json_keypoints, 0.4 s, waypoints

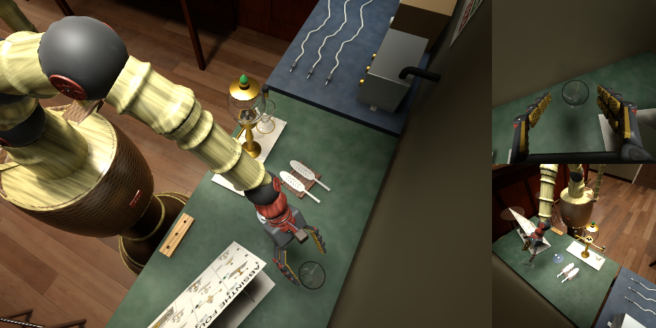R 786 14 1030, 58 -28 -77, -44 -90 0, 100. Base. Camera 727 -133 1862, -23 39 -89, 92 40 -6
{"arm": {"points": [717.1, 48.1, 1122.2, 812.5, 67.7, 1030.1, 760.2, -39.8, 1030.6]}, "base": [0.0, 0.0, 0.000]}

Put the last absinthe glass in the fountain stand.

{"arm": {"points": [719.9, 41.8, 1112.3, 815.8, 62.4, 1020.9, 764.7, -45.8, 1021.2]}}
